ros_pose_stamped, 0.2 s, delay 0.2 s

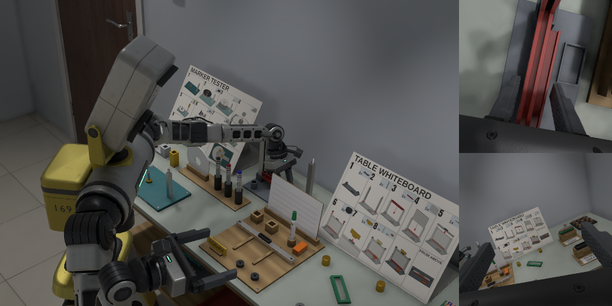R 345 -298 480, 81 58 -7, 57 -82 -10, 110. L 473 539 41, 29 -24 -93, -64 -77 0, 39. Base. Camera 468 -1180 1310, -10 83 -55, 99 13 2
right_pose: {position: {x: 0.3447, y: -0.2980, z: 0.4798}, orientation: {x: -0.707, y: -0.189, z: -0.639, w: 0.238}}
right_gripper: {position: 0.1100}
left_pose: {position: {x: 0.4726, y: 0.5394, z: 0.0413}, orientation: {x: 0.923, y: -0.335, z: 0.179, w: 0.063}}
left_gripper: {position: 0.0389}
base: {forward: 0.0000, left: 0.0000, turn_left: 0.000}

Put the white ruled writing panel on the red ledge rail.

right_pose: {position: {x: 0.3447, y: -0.2981, z: 0.4799}, orientation: {x: -0.707, y: -0.189, z: -0.639, w: 0.238}}
left_pose: {position: {x: 0.4666, y: 0.5441, z: 0.0647}, orientation: {x: 0.923, y: -0.334, z: 0.182, w: 0.065}}
base: {forward: 0.0000, left: -0.0001, turn_left: 0.000}
